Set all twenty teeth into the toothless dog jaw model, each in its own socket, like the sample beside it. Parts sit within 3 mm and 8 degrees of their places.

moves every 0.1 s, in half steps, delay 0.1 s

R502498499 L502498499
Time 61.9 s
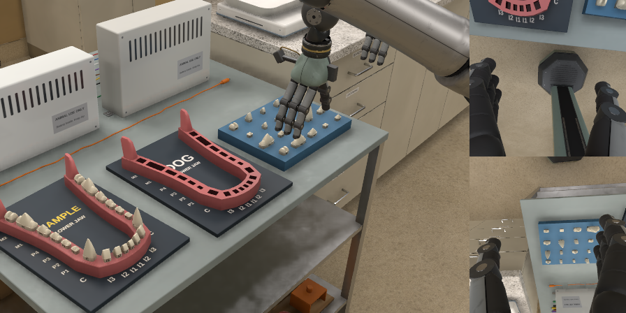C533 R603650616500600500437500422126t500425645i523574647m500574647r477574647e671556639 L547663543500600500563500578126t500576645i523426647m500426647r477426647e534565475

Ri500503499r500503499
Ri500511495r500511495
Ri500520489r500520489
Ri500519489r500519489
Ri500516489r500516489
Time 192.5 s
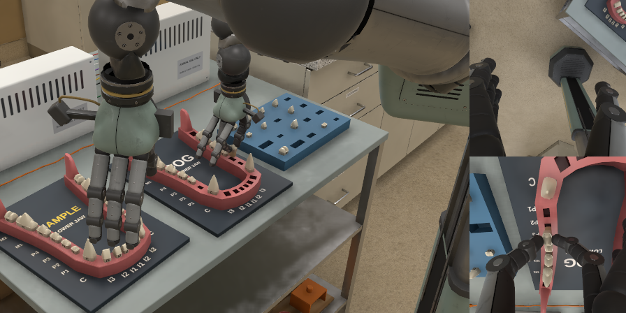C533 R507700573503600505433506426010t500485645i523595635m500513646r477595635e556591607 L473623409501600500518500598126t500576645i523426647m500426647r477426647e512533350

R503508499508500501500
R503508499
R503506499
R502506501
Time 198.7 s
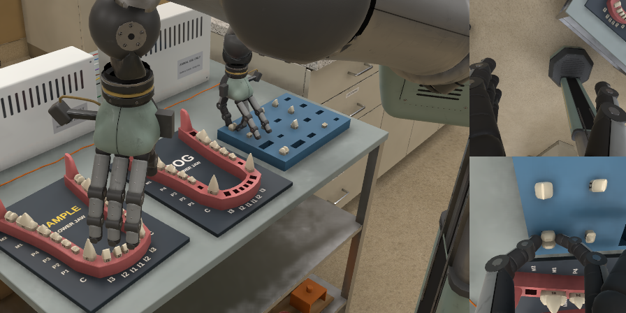C533 R508710617499600500576500435016t500483646i523603629m500517647r477602629e562586610 L473623409501600500518500598126t500576645i523426647m500426647r477426647e512533350

Ri500495504r500495504
Ri500498501
Ri500499501r500497503
Rt500502499i500497502
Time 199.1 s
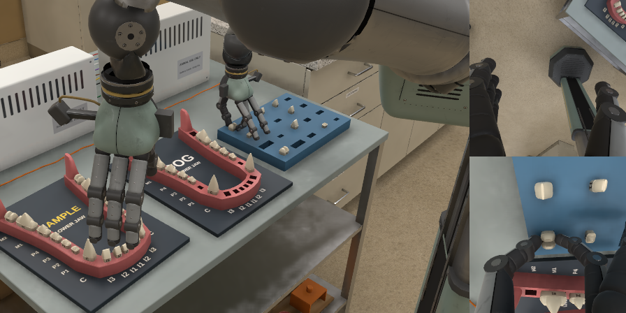C533 R508710617500600500576500435016t500483645i523597634m500517647r477597633e562586610 L473623409501600500518500598126t500576645i523426647m500426647r477426647e512533350

hold
Ri500499501r500499500
Ri500499500r500501499
R503498497r500500499
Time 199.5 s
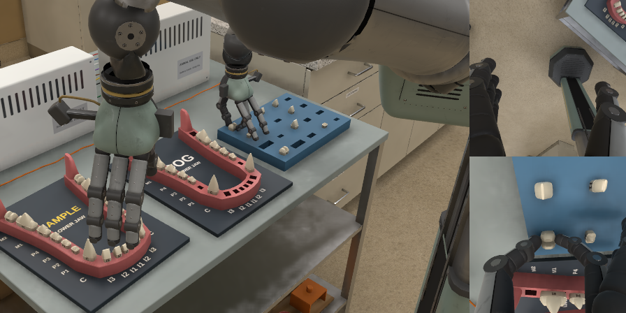C533 R508710617500600500576500435016t500483645i523595635m500517647r477595636e562586610 L473623409501600500518500598126t500576645i523426647m500426647r477426647e512533350

R503496497i500499500r500499501
R501492498
R501486498
R503482499
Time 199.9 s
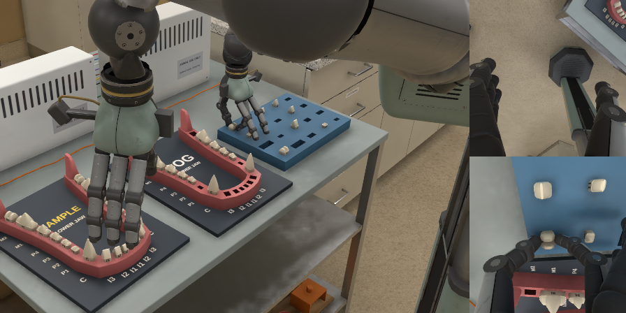C533 R508710617500600500576500436016t500482645i523594636m500516647r477595635e563586611 L473623409501600500518500598126t500576645i523426647m500426647r477426647e512533350

R503480499
R500482500
R495488502
R493494508
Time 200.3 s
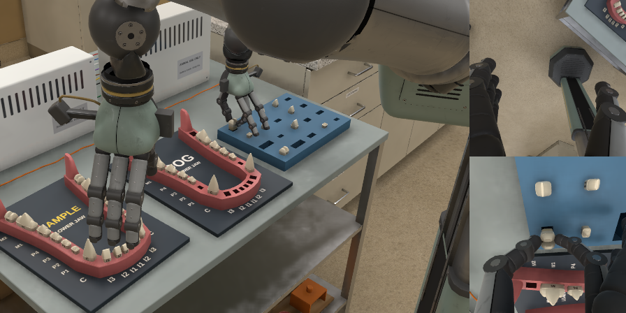C533 R508706617500600500576500435016t500482645i523594636m500516647r477594636e564584611 L473622409501600500518500598126t500576645i523426647m500426647r477426647e512533350

R490500509
R491504507
R494508504
R500508500
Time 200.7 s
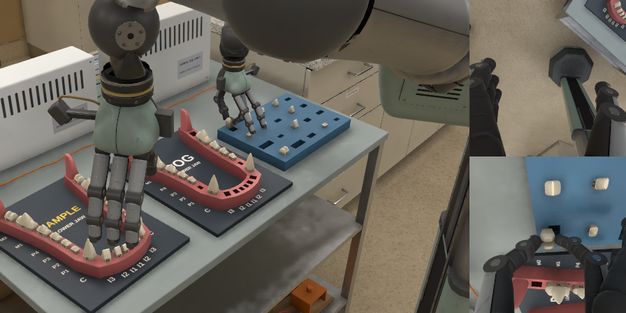C533 R506706619500600500576500436016t500482645i523594636m500516647r477594636e562585611 L473623409501600500518500598126t500576645i523426647m500426647r477426647e512533350

R503506499
R503502499
R501494496
R498480493500504500500e497486503
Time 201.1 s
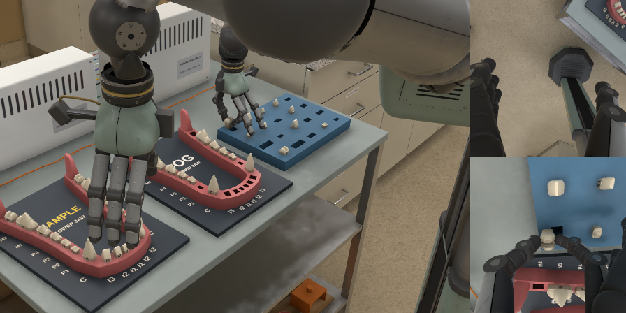C533 R506708619500600500576500435016t500482645i523594636m500516646r477594636e561586610 L473623409501600500518500598126t500576645i523426647m500426647r477426647e512533350

R490460488500510500500
R479446477500518500500
R466450464501526498500
R457462456501532498500
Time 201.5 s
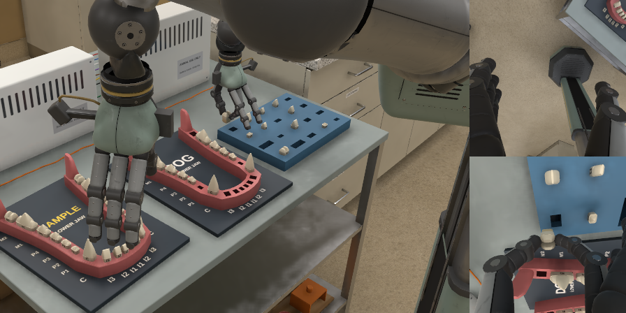C533 R503701616500600500571500430016t500482645i523594636m500516647r477594636e562582611 L473623409501600500518500598126t500576645i523426647m500426647r477426647e512533350

R452480452500534500500
R452494452500536500500
R454498453500536500500
R452498452500536500500
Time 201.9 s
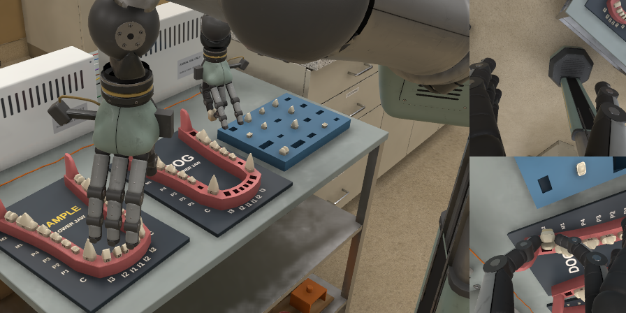C533 R493696607500600500551500414016t500482645i523594636m500516647r477594636e555583609 L473623409501600500518500598126t500576645i523426647m500426647r477426647e512533350

R454498453500536500500
R454498451498536499500
R454498453500534500500
R452498452500536500500
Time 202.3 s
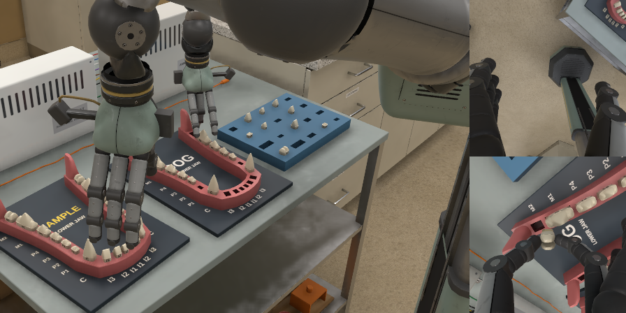C533 R482696596500600499526499403016t500482645i523594636m500516647r477594636e546586604 L473623409501600500518500598126t500576645i523426647m500426647r477426647e512533350

R452498452499536502500
R454498453499536502500
R454498453500536500500
R454498453500534500500
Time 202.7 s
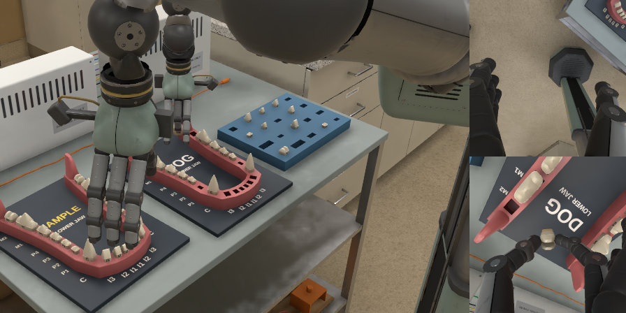C533 R473696587500600498503498400016t500482645i523594636m500516647r477594636e537590597 L473623409501600500518500598126t500576645i523426647m500426647r477426647e512533350

R452498452500536500500
R454498453500536500500
R454502453499534502500
R457508456499534502500
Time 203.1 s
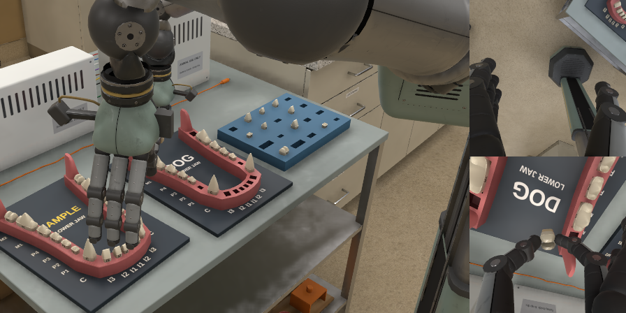C533 R461696575500600498472498404016t500482645i523594636m500516647r477594636e527593588 L473623409501600500518500598126t500576645i523426647m500426647r477426647e512533350

R465518463499528502500
R474526473502520501500
R487524484502512501500
R496516494
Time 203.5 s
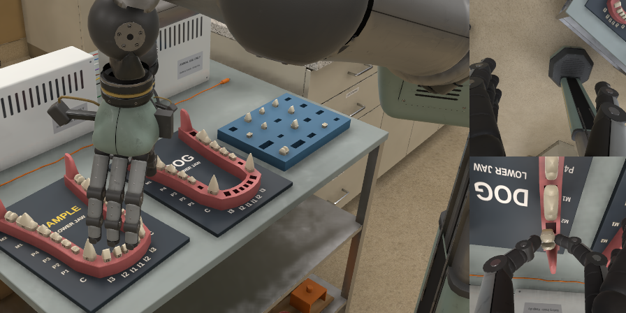C533 R453700567499600498453498412016t500482645i523594636m500516647r477594636e520596577 L473623409501600500518500598126t500576645i523426647m500426647r477426647e512533350

R502506501499502502500
hold
hold
hold
